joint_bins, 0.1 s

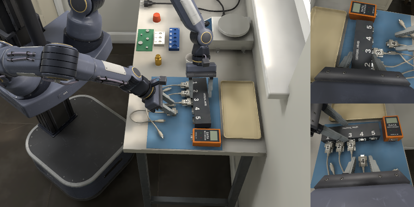R joints -18 67 18 98 52 -26 100, 513 138 41, 50 40 -77, 63 -77 1, 38. L joints 16 49 -8 91 44 31 68, 566 257 37, 36 -45 -82, -77 -63 1, 60. Torso joints 501. Base. Camera 1016 -516 1189, -39 44 -81, 78 63 -3

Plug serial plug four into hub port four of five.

129 128 128 128 127 128 128 88 128 128 128 128 128 128 128 115 128 128 128 128
